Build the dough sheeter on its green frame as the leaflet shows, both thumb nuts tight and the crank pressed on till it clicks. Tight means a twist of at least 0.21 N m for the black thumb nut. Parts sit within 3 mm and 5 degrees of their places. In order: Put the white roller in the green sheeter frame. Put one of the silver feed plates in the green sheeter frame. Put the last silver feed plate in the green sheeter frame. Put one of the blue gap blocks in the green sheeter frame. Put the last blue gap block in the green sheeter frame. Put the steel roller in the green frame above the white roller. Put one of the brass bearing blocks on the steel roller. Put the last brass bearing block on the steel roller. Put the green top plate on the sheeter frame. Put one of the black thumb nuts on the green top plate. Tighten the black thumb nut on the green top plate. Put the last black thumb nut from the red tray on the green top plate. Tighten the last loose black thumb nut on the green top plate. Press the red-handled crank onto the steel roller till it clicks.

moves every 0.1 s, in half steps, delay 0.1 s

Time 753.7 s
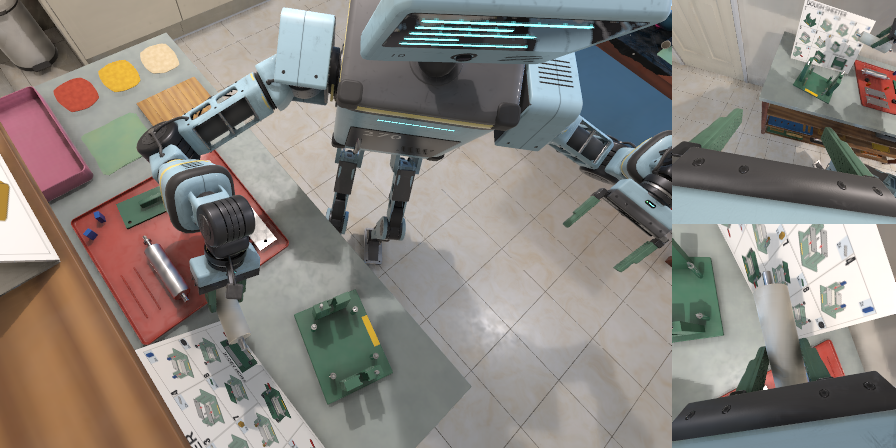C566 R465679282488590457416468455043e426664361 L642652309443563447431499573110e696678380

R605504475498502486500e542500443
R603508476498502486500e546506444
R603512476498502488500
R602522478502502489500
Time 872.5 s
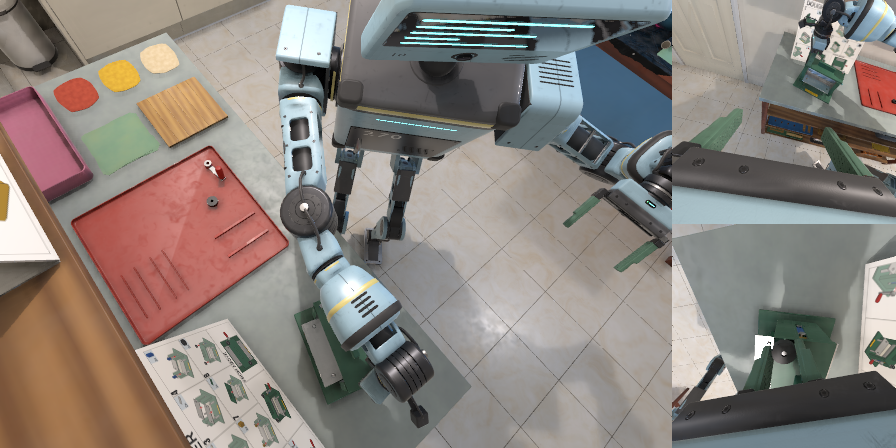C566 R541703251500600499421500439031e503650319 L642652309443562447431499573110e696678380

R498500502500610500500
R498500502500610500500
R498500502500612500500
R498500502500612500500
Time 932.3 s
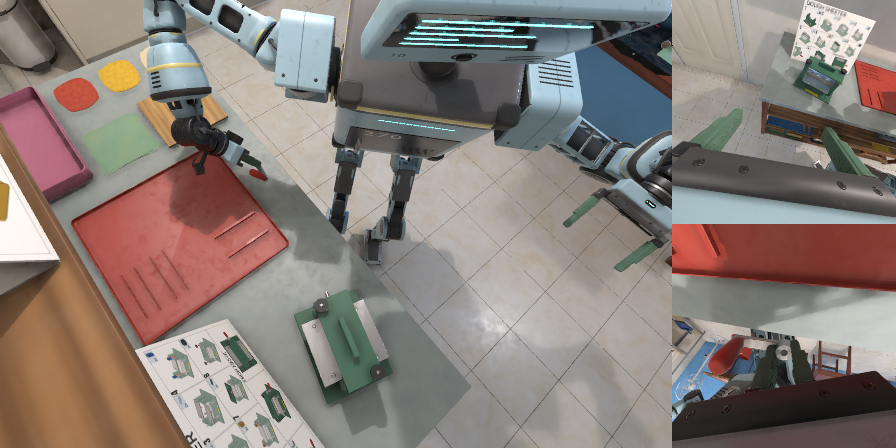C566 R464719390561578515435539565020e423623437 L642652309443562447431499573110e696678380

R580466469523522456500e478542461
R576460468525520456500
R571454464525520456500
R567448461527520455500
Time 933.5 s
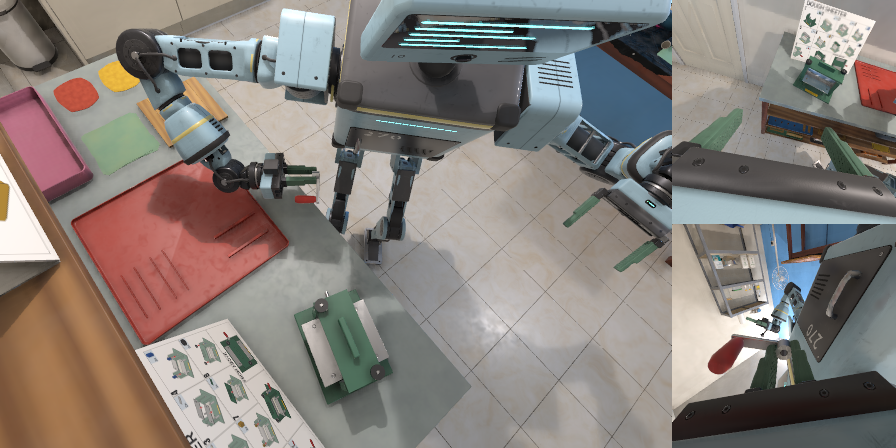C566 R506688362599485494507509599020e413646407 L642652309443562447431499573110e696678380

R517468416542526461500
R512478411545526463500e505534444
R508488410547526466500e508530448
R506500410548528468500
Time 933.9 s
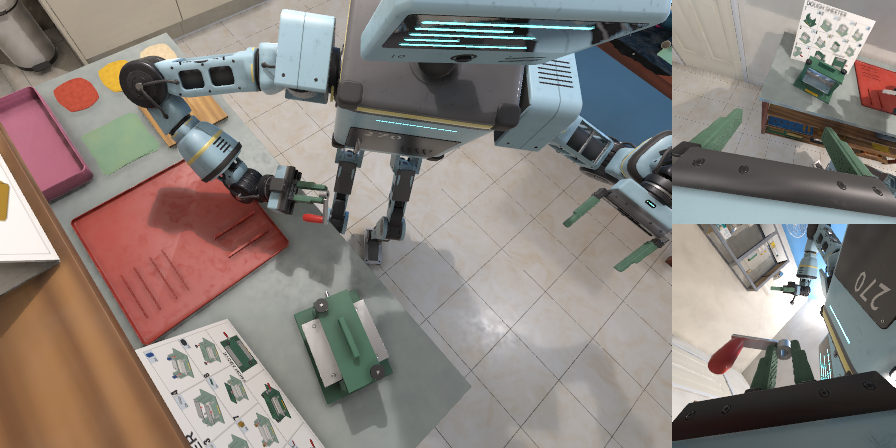C566 R510682344587463468522472593020e413654396 L642652309443562447431499573110e696678380

R505512414548530472500
R503526418547530478500
R500538425548530482500
R499550429548530486500
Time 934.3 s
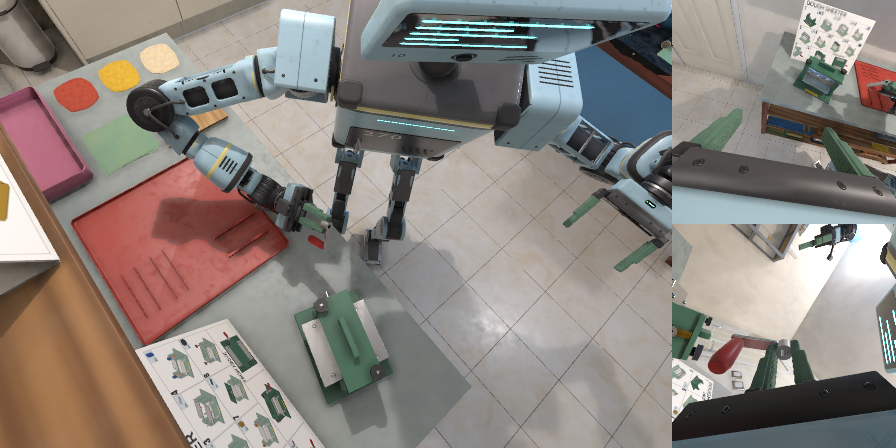C566 R511684325569463438530437572020e416661387 L642652309443562447431499573110e696678380

R498560436547528491500e517530465
R497564440547528491500e520528460
R497566442545528493500
R498570452538522496500
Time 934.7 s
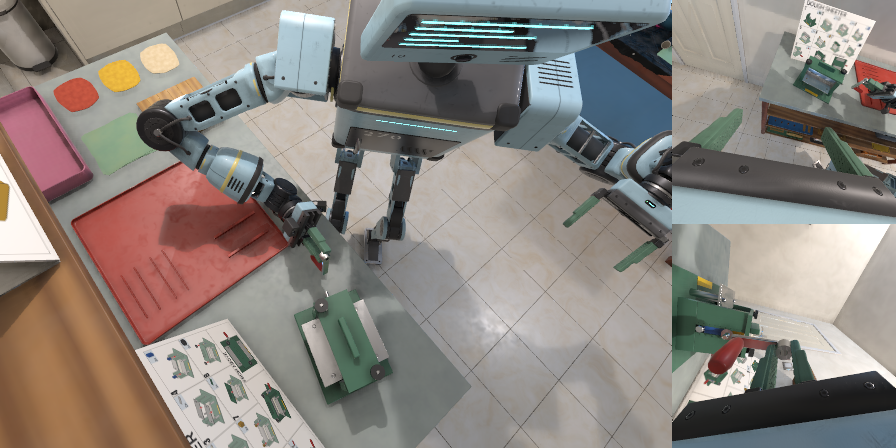C566 R511696311551483415535414538020e420668379 L642652309443562447431499573110e696678380

R500572464526516496500
R501564480514508498500
R502552489
R501528496
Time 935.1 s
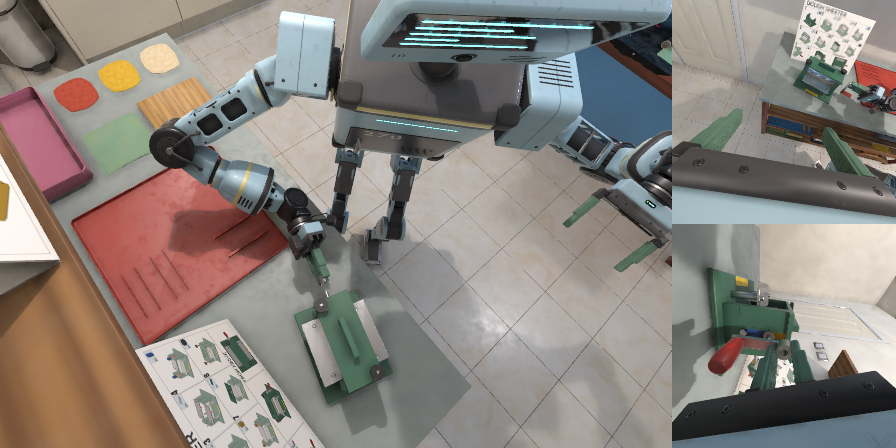C566 R511712302540500408535408515020e425677373 L642652309443562447431499573110e696678380

R500508500
hold
hold
R500504490498502500500
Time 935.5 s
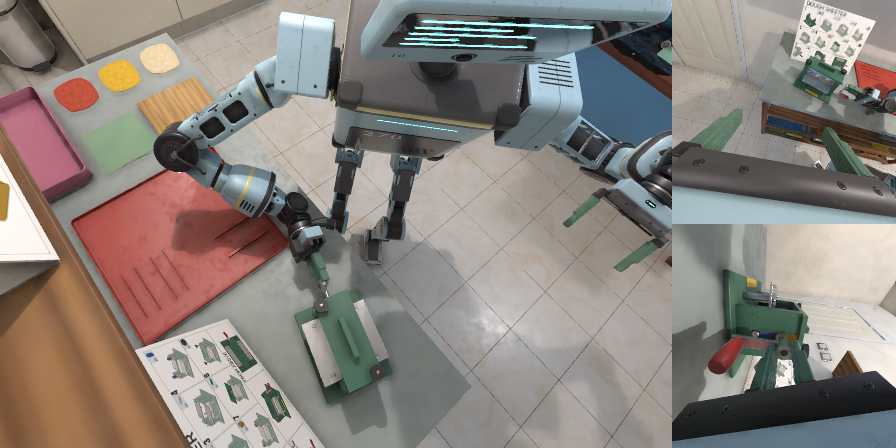C566 R511715302540500408536408515020e426677373 L642652309443562447431499573110e696678380

R503508479498504502500
R503506481e509504482
R502502488500502500500
R503500491
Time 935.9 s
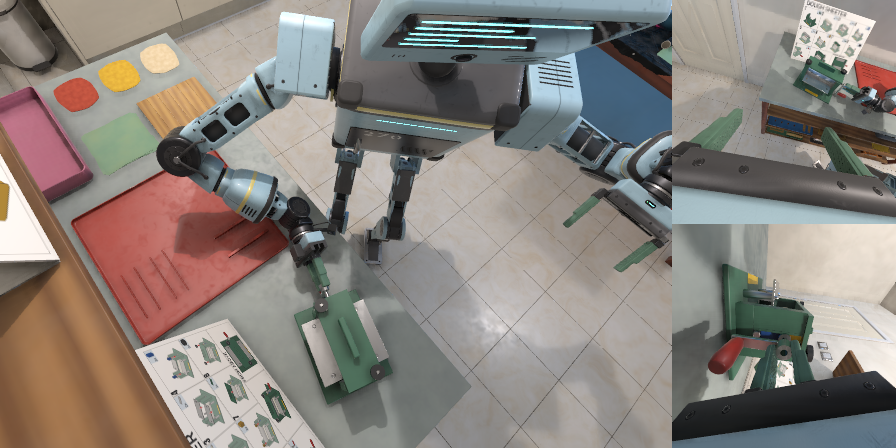C566 R512716299538500407537408515020e427678371 L642652309443562447431499573110e696678380

R505500491
R506500489
R506500487
R503500491
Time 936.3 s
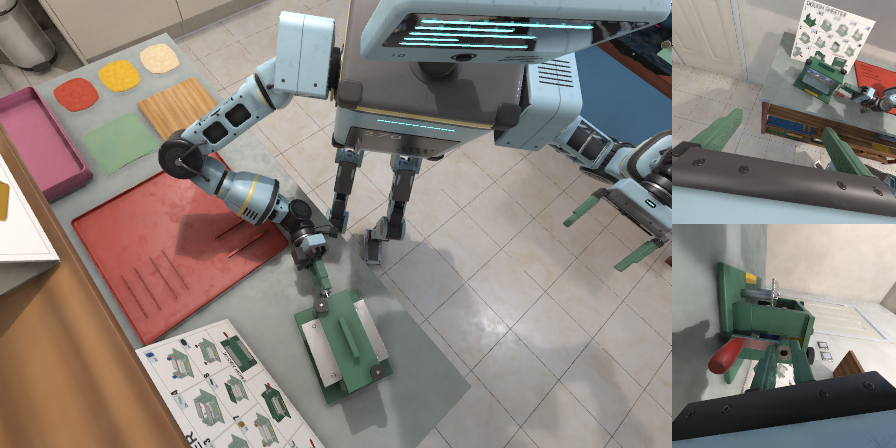C566 R513716297538500407536408515020e428679369 L642652309443562447431499573110e696678380

hold
hold
R501500494
R504500489
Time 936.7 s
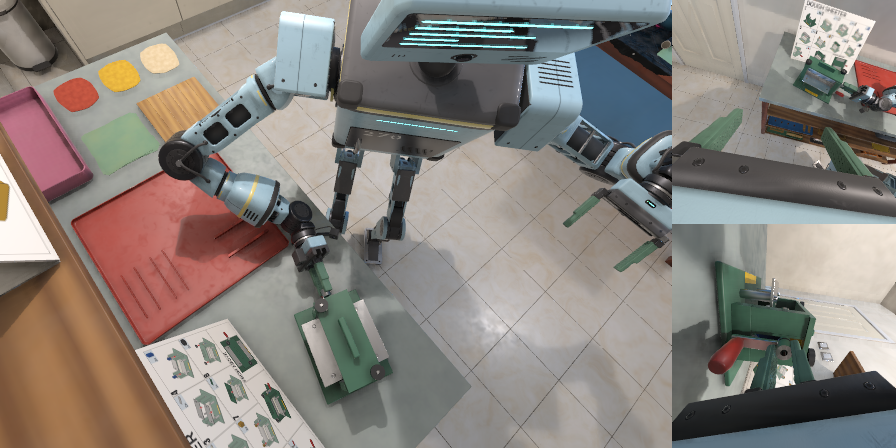C566 R513716296538500407536408515020e429679368 L642652309443562447431499573110e696678380

R506502487
R506502487
R502502489500500502500
hold
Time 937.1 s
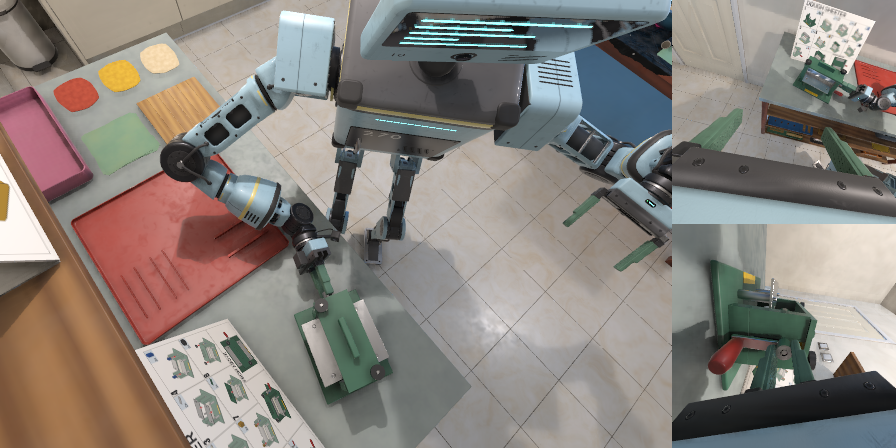C566 R514716294538500408537408515020e429679367 L642652309443562447431499573110e696678380

R503502491
R503502491
hold
hold
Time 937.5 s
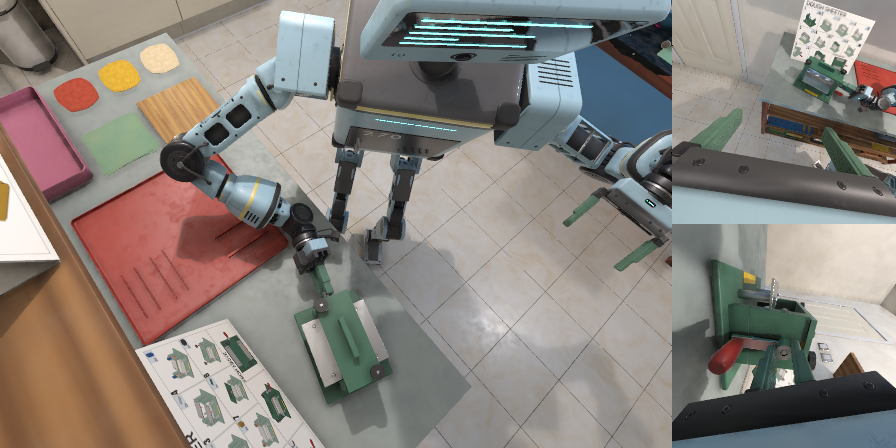C566 R514716294538500407537408515020e429679367 L642652309443562447431499573110e696678380

R501502494
R498502498
R496502503
R497502507
hold
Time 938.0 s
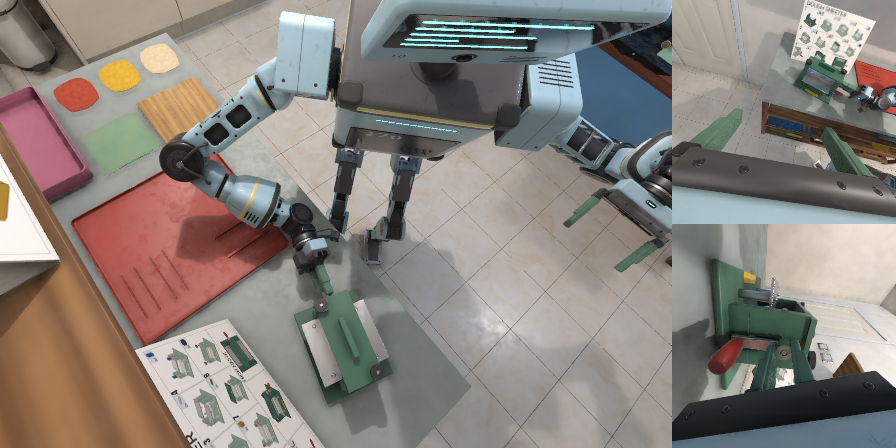C566 R514716294538500408537408515020e429679367 L642652309443562447431499573110e696678380

hold
R499502504
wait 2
R498502502
R500502500500500500518
hold
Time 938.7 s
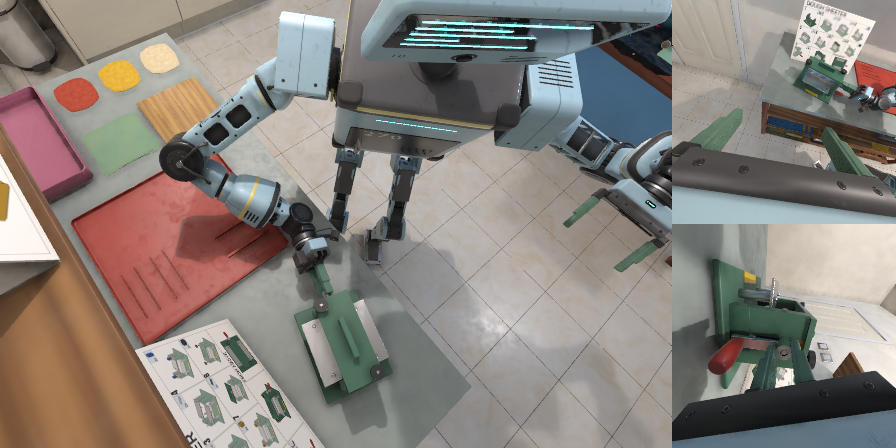C566 R514716295538500407537408515020e429679368 L642652309443562447431499573110e696678380

hold
hold
R500500502
R493498519
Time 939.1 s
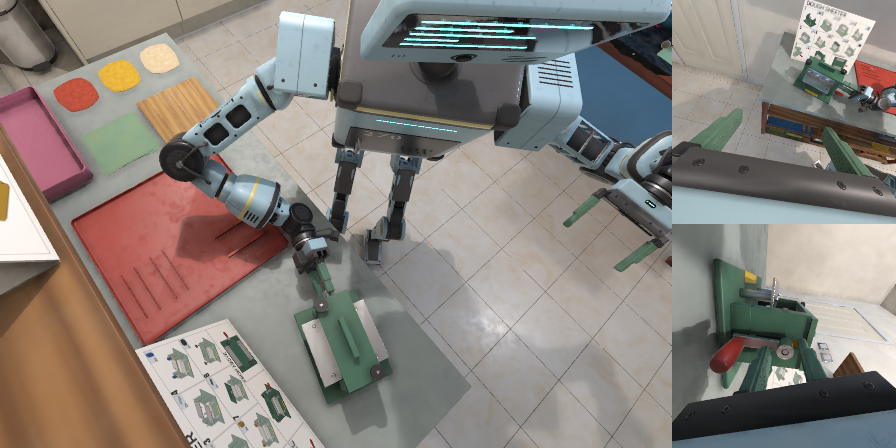C566 R513716295538500407537408515038e429679368 L642652309443562447431499573110e696678380

R484496537500500498532
R479482546
R481464546e474472530
R484444541e472462529
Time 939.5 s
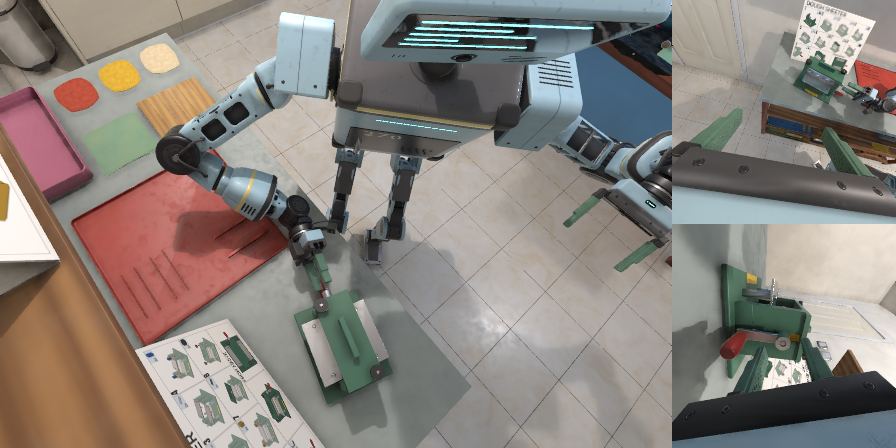C566 R511714301538500407536408515054e426678373 L642652309443562447431499573110e696678380

R485434535e473458533
R488440528
R491452520
R496474511
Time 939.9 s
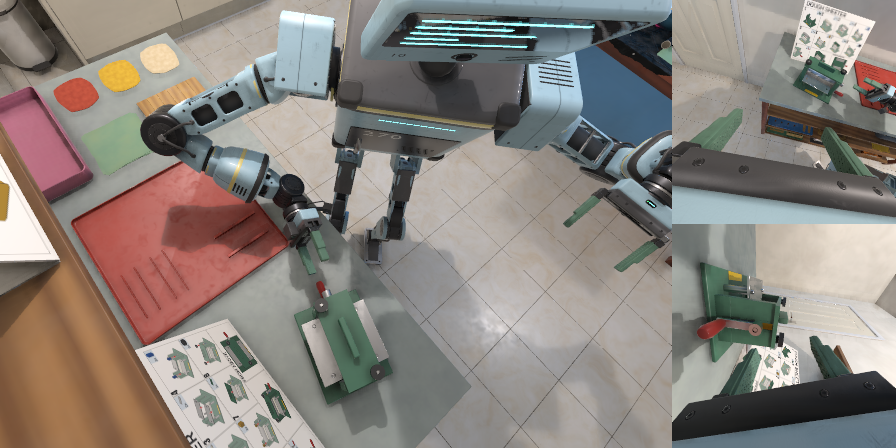C566 R507701310538500407537408515070e419668381 L642652309443562447431499573110e696678380

hold
R500500500
hold
hold
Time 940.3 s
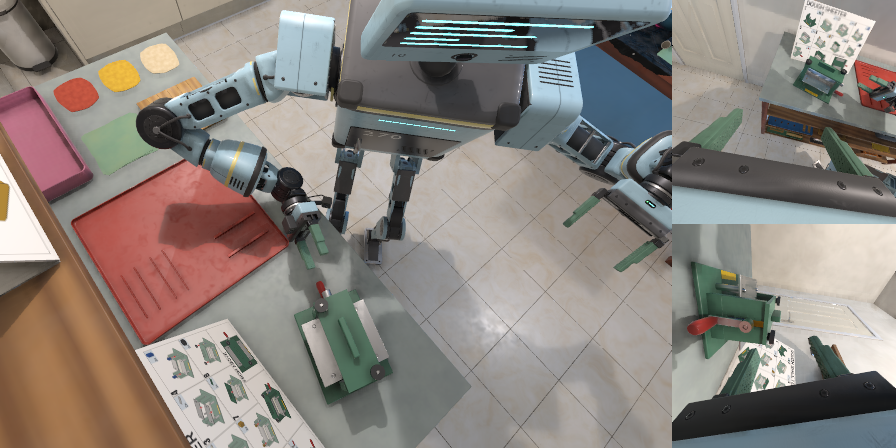C566 R507698311538500407536408515070e419667381 L642652309443562447431499573110e696678380

hold
hold
hold
hold
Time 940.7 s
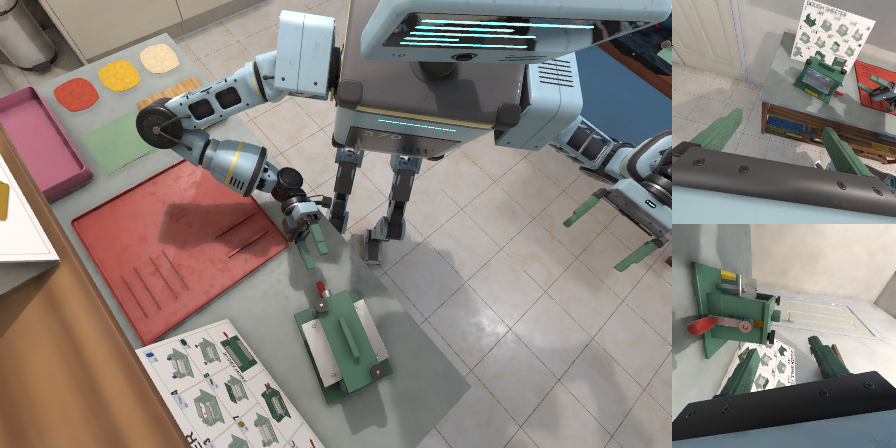C566 R507698311538500407536408515070e419667381 L642652309443562447431499573110e696678380

hold
hold
hold
hold
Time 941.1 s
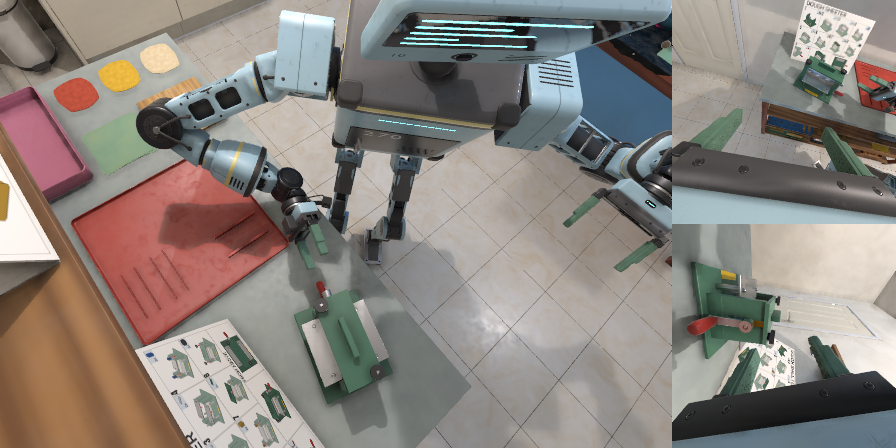C566 R507698311538500407536408515070e419667381 L642652309443562447431499573110e696678380

done
